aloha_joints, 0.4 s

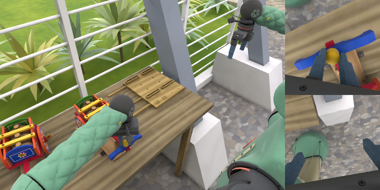R joints 126 86 -95 134 -66 110 -128, 450 -439 302, 0 0 -100, 0 -100 0, 110. L joints 108 63 -104 138 -83 86 -144, 517 241 119, 0 0 -100, 60 80 0, 24. Torso joints 554. Base. Camera 103 526 833, 54 -50 -67, -68 -73 0
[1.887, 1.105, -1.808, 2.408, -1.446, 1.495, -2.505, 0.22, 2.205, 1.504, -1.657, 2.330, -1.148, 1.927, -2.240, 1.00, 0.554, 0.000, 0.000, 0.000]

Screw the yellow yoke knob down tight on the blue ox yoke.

[1.882, 1.103, -1.812, 2.407, -1.453, 1.492, -2.513, 0.35, 2.205, 1.504, -1.657, 2.330, -1.148, 1.927, -2.240, 1.00, 0.553, 0.000, 0.000, 0.000]
